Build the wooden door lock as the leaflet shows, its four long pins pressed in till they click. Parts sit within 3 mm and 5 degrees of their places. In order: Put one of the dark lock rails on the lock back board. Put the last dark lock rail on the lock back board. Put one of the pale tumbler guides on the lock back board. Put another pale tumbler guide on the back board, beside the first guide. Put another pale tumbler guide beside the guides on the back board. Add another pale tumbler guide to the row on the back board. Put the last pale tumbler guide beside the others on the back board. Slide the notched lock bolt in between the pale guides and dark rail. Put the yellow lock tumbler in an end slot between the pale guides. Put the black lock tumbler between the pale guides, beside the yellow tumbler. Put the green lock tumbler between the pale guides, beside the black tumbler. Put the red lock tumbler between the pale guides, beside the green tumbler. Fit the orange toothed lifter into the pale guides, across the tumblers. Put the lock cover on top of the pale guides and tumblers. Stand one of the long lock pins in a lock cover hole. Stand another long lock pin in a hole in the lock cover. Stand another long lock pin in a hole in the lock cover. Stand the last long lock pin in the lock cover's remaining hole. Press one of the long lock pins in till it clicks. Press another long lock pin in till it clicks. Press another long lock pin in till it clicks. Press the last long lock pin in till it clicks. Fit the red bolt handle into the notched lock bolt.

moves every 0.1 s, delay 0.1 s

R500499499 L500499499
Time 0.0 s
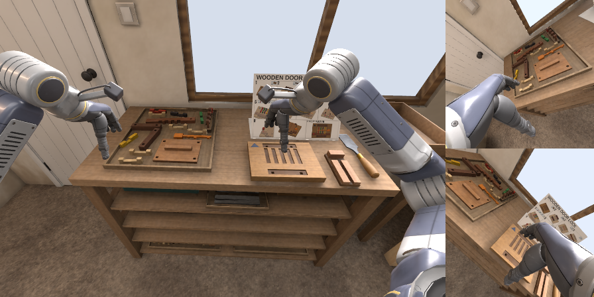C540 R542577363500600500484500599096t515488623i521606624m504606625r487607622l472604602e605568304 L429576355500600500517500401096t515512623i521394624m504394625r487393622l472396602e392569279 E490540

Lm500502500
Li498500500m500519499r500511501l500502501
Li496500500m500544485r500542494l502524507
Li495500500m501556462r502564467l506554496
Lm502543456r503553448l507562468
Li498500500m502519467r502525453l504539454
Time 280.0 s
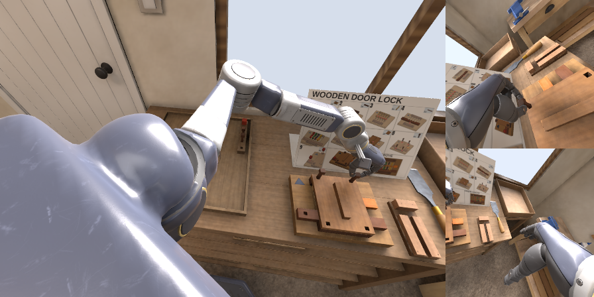C549 R639574257500600500581500559096t515488623i521606624m504606625r487607622l472604602e615565175 L615630339506600500401506510004t515467624i516439625m507455562r490457556l478458551e511557352 E554549

Lt500502500i500498500
Lt500503500i500497500
hold
L499500499
Lt500501500m500500502r500500503l500500502
Lt500502500i499499500m500501507r500502506l500501504
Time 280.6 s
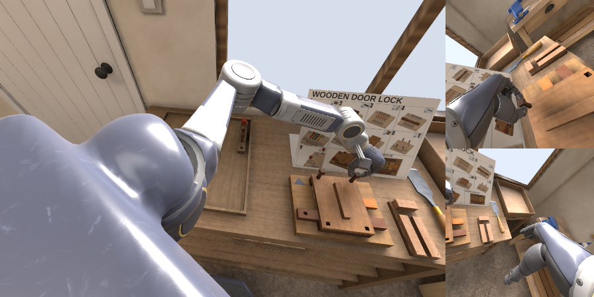C549 R639574257500600500581500559096t515488623i521606624m504606625r487607622l472604602e615565175 L615630339506600500401506510009t515470624i516436625m507455562r490457556l478458551e511558351 E554549

Lm500501505r500501504l501503504
L499497500m500501507r500502505l501502505
L499495500m499500505r500501504l500500503
L498489500m499500505r500502503l500500503e502492500
L496484501r500501503
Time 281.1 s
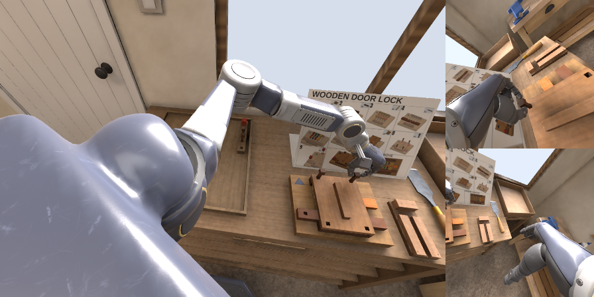C549 R639574257500600500581500559096t515488623i521606624m504606625r487607622l472604602e615565175 L615630339506600500401506510011t515472624i515435625m507456571r490459563l479460557e511557352 E554549

L486482507501500500500m500500502r500500502
L474484515502500500500l500500501
L460490523503501500500e462494511
L450496529503501500500e455495510
L445499532504501500500e448500508
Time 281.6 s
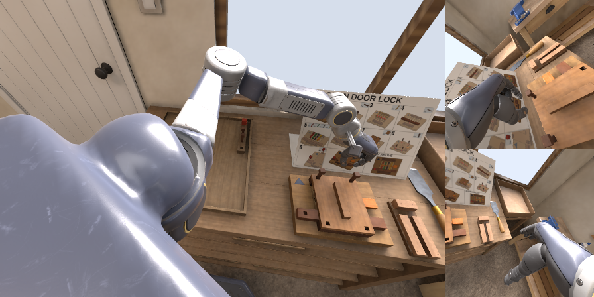C549 R639574257500600500581500559096t515488623i521606624m504606625r487607622l472604602e615565175 L604622345506600503401506510011t515472624i515435625m506456574r490460566l478461559e500551355 E554549

L444500532505502500500e447502504
L445500532506502500500e449504500
L444501531506502501500e449507496
L445499532506502501500e450506492
L445500532506502500500e453511489
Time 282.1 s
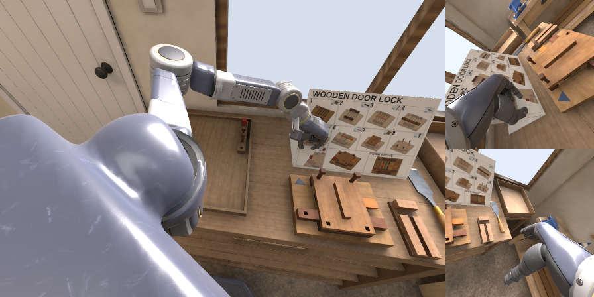C549 R639574257500600500581500559096t515488623i521606624m504606625r487607622l472604602e615565175 L575622363507599512401505514011t515472624i515435625m506456574r490460566l478460559e471551356 E554549

L445500532506502500500e455513486
L445500532505502500500e458511483
L445500532505502500500e462514481
L446500532505502500500e466514480
L450507529505501500500
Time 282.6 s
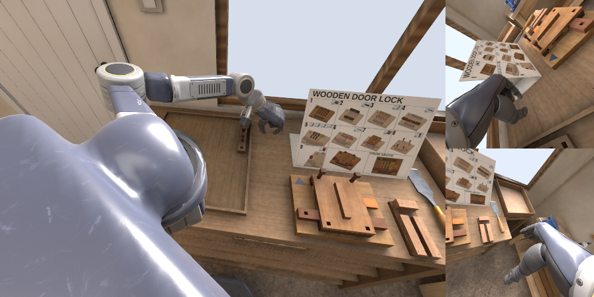C549 R639574257500600500581500559096t515488623i521606624m504606625r487607622l472604602e615565175 L545622382508597522402504518011t515472624i515435625m506456574r490460566l478460559e446558348 E554549

L457513525504501500500
L471518516
L486520508501501501500e499512497
L495516502501500501500
L499508499
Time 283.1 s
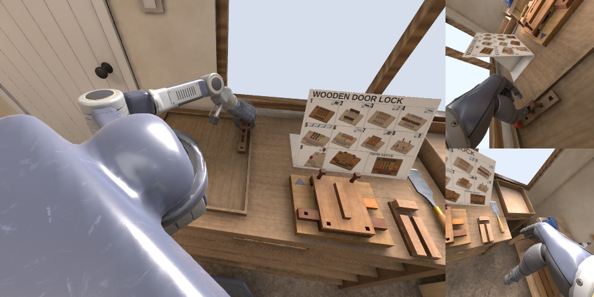C549 R639574257500600500581500559096t515488623i521606624m504606625r487607622l472604602e615565175 L526630394509596527402504520011t515472624i515435625m506456574r490460566l478460559e437568340 E554549

L499504498
L500502499
hold
L500500499
hold
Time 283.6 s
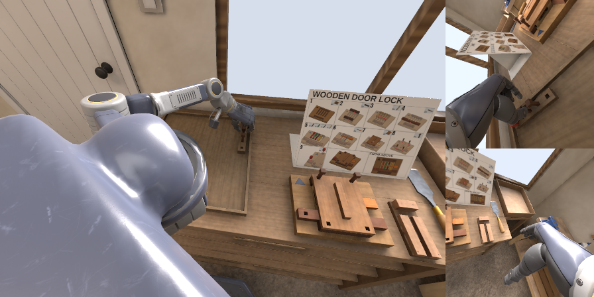C549 R639574257500600500581500559096t515488623i521606624m504606625r487607622l472604602e615565175 L525633394509596528402503519011t515472624i515435625m506456574r490460566l478460559e437569340 E554549

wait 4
L500499499
hold
hold
L500499498
hold
L500500499
L500504499500499499500
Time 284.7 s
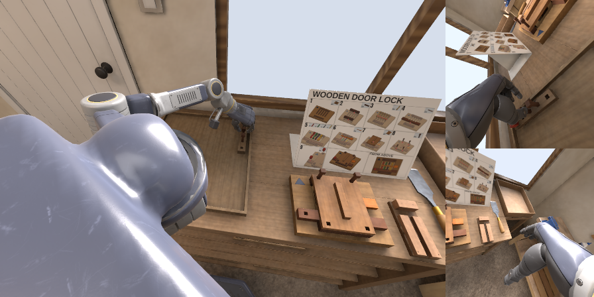C549 R639574257500600500581500559096t515488623i521606624m504606625r487607622l472604602e615565175 L526633394509596528402503519011t515472624i515435625m506456574r490460566l478460559e437569340 E554549

L500509499501498499500
L499511499
L499510498
L499506499
hold
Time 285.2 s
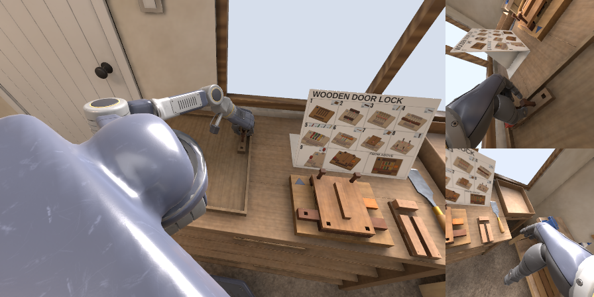C549 R639574257500600500581500559096t515488623i521606624m504606625r487607622l472604602e615565175 L526638393509595529402504518011t515472624i515435625m506456574r490460566l478460559e437572339 E554549

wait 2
Lt501496501i501505500
L500500499
Lt500496500i500506500
Lt500495500i500505500
Lt500497499i500503499
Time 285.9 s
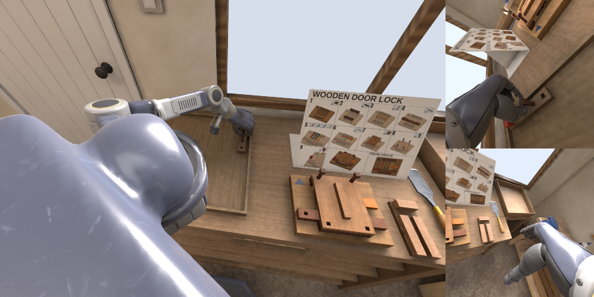C549 R639574257500600500581500559096t515488623i521606624m504606625r487607622l472604602e615565175 L526638394509595529402504518006t515469625i516439626m506456574r490460566l478460559e437573340 E554549

Lt501492498i501507498m500500499r500500498l501500499
Lt501489496i502510496m500500497r500500497l501500497
L500499499
L500497499t501489497i502511497m500500497r500500497
L500489499m500500497r500500497l501500498e499490502
